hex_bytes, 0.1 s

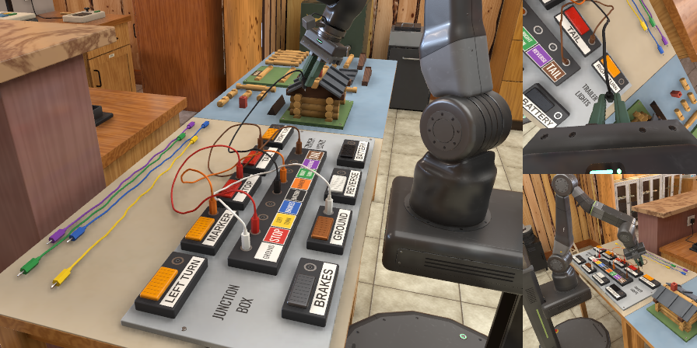R 119 343 1187, -39 92 7, -60 -31 74, 13. Base. Camera 532, 0 46 89, 100 0 0

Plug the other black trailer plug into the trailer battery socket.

7797157BC8538E88BFFF6800800800
